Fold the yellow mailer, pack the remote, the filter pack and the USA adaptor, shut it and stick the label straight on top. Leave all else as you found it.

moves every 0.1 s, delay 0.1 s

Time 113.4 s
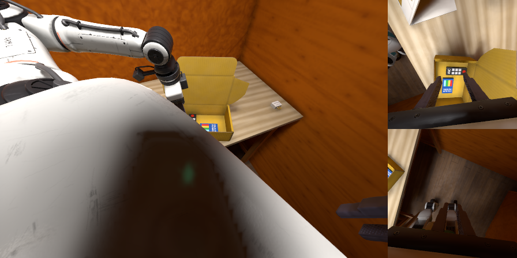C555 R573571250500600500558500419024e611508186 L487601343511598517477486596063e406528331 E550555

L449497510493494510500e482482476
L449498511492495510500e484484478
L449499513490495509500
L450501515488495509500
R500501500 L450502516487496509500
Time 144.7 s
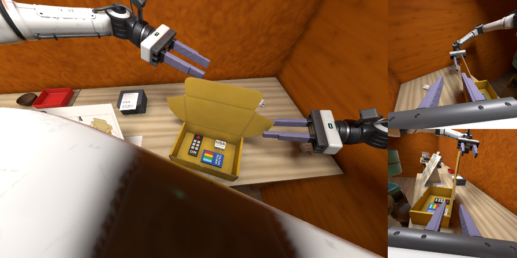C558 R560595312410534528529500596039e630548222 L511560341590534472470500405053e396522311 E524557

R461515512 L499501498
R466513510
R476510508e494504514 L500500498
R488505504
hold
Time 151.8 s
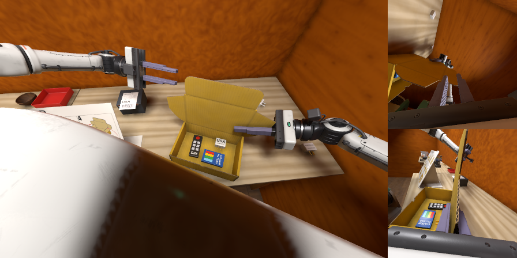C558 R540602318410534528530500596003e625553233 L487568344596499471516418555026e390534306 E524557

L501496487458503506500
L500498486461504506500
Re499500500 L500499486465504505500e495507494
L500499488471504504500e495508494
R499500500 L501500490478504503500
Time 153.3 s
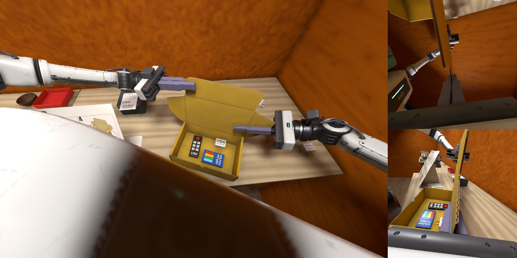C558 R540603318410534527529500596003e625554233 L503564330594482471529500596002e390538307 E524557

hold
L500500500501500500500
L500500499506500499500
L500501497511500497500
L499502494517500495500
L497502492522499493500e500500500
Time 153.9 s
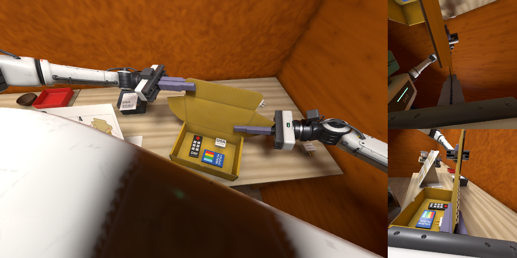C558 R540603318410534528530500595003e625554233 L503564329593483469530489595002e391538307 E524557

L497503490525499492500e500500500
L497505491525499492500e499500499
L497506491525499492500
L498507492526499492500
L498508492526500492500
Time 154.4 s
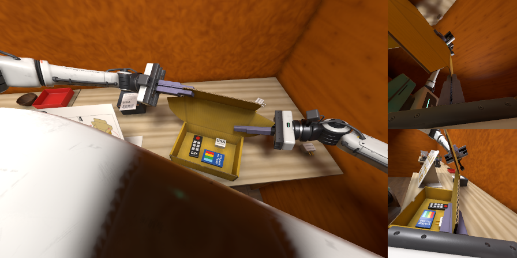C558 R540603318410534528530500596003e625554233 L501566323591485462525445580002e391539307 E524557

L498509493525499492500
L498509494525499492500
L499510495526499492500
L499511496526499492500
L499511496525499492500
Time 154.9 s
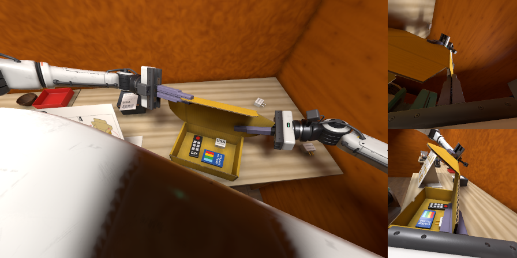C558 R540603318410534528530500595003e625554233 L500571320589491456514412546002e390540306 E524557

L500511497525499492500
L500512498525499492500
L500512500525499492500e500500500
L501512501525499492500e500500500
L501512502525499492500
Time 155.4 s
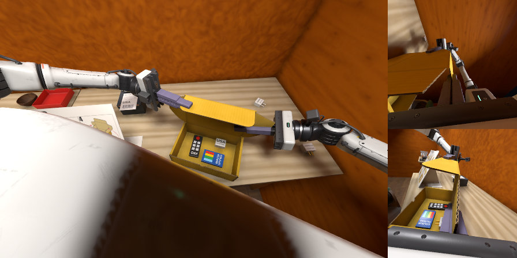C558 R540603318410534528530500595003e625554233 L500577318589499454500400502002e390541306 E524557

L501511502524499492500
L502511503524499492500
L502511504525499492500
L502510505525499492500
L502510506524499492500
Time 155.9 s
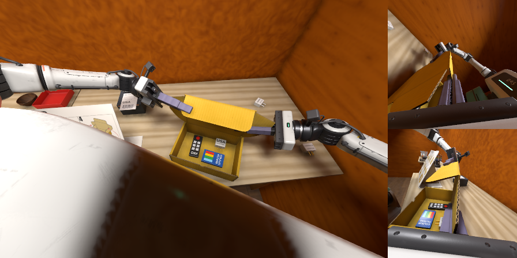C558 R540603318410534528530500595003e625554233 L500582319589508455487411457002e390542306 E524557

L503509507524499492500e500500500
L503508508524499492500e500500500
L503507507521499493500
L503505507518499494500
L502504505514499495500
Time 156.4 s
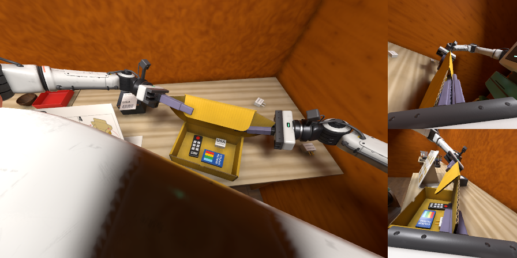C558 R540603318410534528530500595003e625554233 L501587323591514460476438425002e390543305 E524557

L502502504511499496500
L502501503506499498500
hold
L501500501
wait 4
L500498499494500502500
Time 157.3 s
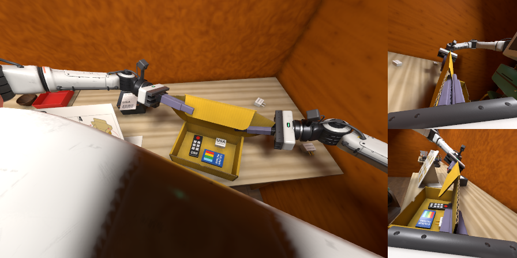C558 R540603319410534528530500595003e625554233 L502588324591515462474450418002e390544305 E524557

L500496498487500504500
L500494495479500507500
L499491493473500508500
L498489492470499509500e502494503
L499488493469499510510e501494502
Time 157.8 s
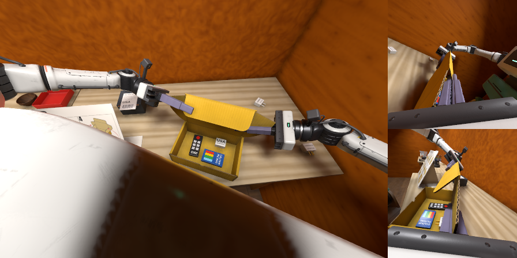C558 R541603319410534529531500595003e625554233 L501585322590512457479427435002e390543306 E524557

L499487494468499510507
L499486496468499510524
L500487497471499509500
L500488498475500508500
L500491499481500506500
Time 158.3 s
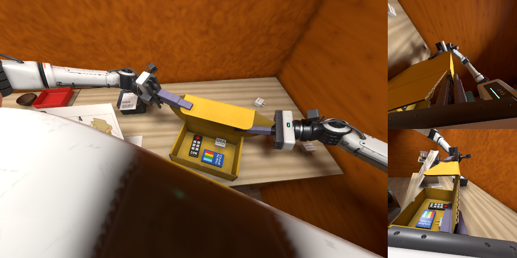C558 R540603318410534528530500595003e625554233 L500579319589503454495401485008e391541307 E524557

L499494500486500505500
L493496503491500503500
L486498507495500502500
L479499511
L475500514499500500500
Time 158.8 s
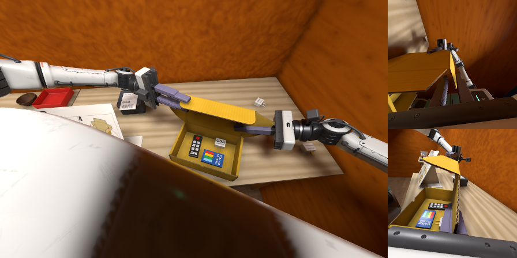C558 R540603318410534528530500595003e625554233 L497575320588499453503400509026e390541306 E524557

L474501514
L476499511502500499500e496496496
L475488506512500495500e491493491
L474478503522499490500e485493483
L480478507527500488500e490494489
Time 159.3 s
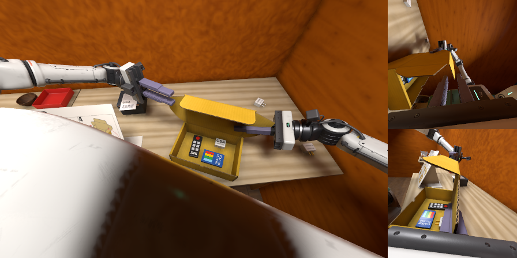C558 R540603318410534528530500595003e625554233 L484574326589499454501400503026e387539302 E524557

L490483515527501489500
L501490525527502490500
L509496531528503490500
L515501535528503491500
L518506536528503492528
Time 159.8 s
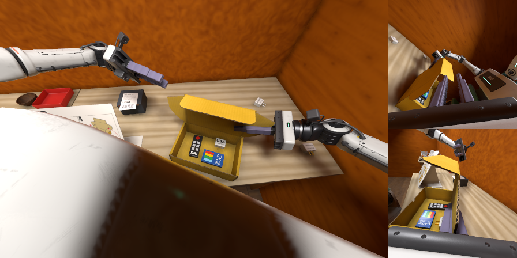C558 R540603318410534528530500595003e625554233 L480566337588506453481414453026e388538305 E524557

L516513531529502493500
L512519524529502494500
L507525516530501495500
L502531510530500496500e497501497
L497536503529499496500e488501490
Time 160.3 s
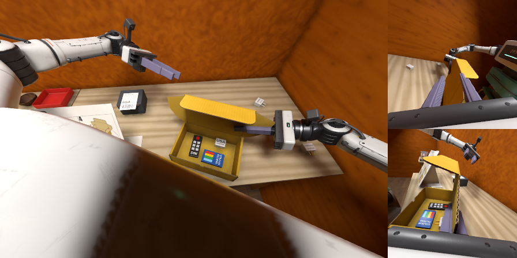C558 R540603318410534528530500595003e625554233 L487574351587521456469454417054e399540314 E524557

L494538497528499497500
L493533494524499498500
L494525494517499498500
L497514496509499499500
hold
